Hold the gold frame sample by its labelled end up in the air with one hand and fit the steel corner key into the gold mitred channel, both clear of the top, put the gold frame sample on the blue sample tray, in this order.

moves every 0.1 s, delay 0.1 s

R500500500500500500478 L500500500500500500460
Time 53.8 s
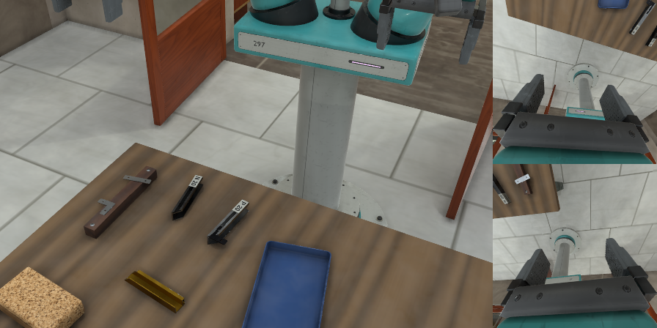C539 R435594467500600500407500538094 L560583410500600500408500538094

R501501498500501500500 L499501500500501500460
R501502496499503500500 L497502500501503501460
R503505491497507499500 L492504499501506503460
R505508485496511498500 L487507499501510505467
R506511480495514497500 L483510499502514507500
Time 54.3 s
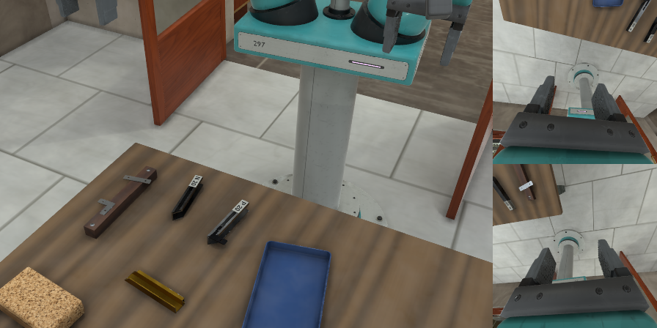C539 R436596463501600496412503547072 L557585410496600502412496547055

R507512478494516496500 L481511498502516508500
R508513476494517496500 L480511498502516509500
R508513476494517496500 L480511499501515508500
R507513476494517495500 L481510499500515508500
R507512476494517495500 L480510498500516509500
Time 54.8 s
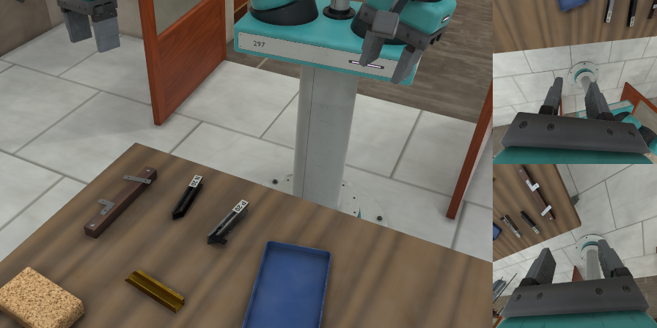C539 R440603450506599484431516571072 L546590409482598507431482570040

R507513476495517495500 L480511498500516510500
R507512476495517494500 L480511499500516510500
R508513477495517493500 L479511498499516510500
R507511478494516493500 L479511498498516510500
R507512478495515493500 L480511499498515510500
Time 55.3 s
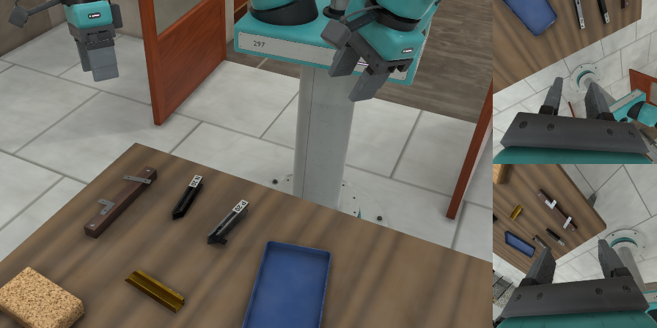C539 R444609437511596473459529587072 L535596408468594514459473587040

R507512477495516493500 L481510499498514510500
R508513476496516492500 L481510498497514510500
R507512476496516492500 L480510499496515510500
R507512477496516492500 L480510498496515511500
R507513476495516491500 L479511498496514511500
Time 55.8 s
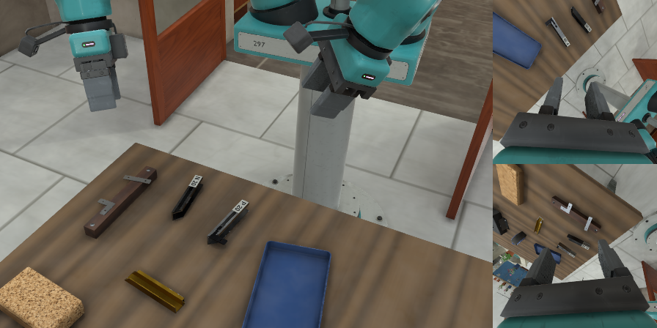C539 R448616425514591462492540591072 L524602407455587519490474596040

R507512477495515490500 L481511498496513511500
R507512477496515490500 L481510499495513511500
R508512476496515490500 L481510499495513511500
R508513476497515489500 L480510498495513511500
R507512477497515489500 L481510498494513512500
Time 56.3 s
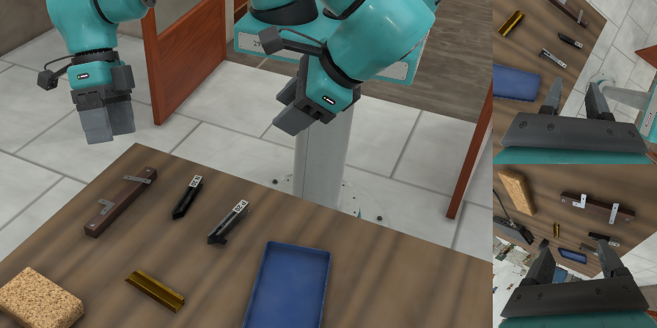C539 R452623412519585451526544586072 L513608406443579525519483597040

R507512477496515488500 L480510498493512512500
R507512477496514488500 L480511498493512512500
R507512478497513489500 L480511498493512513500
R507511478497512489500 L481510498493511513500
R507511477497513488500 L482509499493510512500
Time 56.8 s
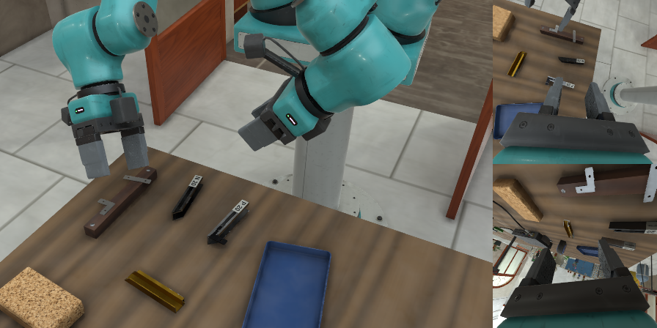C539 R456629399523577441556540573072 L503613405432568529542503591040

R507512476498513487500 L481509499492510512500
R508512477498512486500 L481510498492510513500
R507512477497512486500 L481510498492510512500
R507512477497512486500 L482509498492509512500
R507512476498512486500 L485507499493507510500
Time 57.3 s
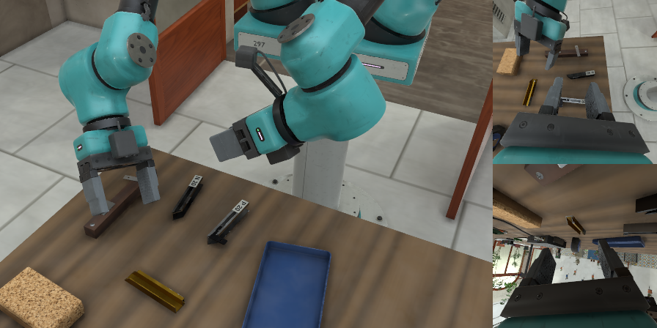C539 R460636387526568432580524555072 L492618405424556533555528579040

R507512476498512485500 L491506499495504507500
R508511478498511486500 L495502500
R507511479498510486500
R506509483498508489500
R503506489499505493500
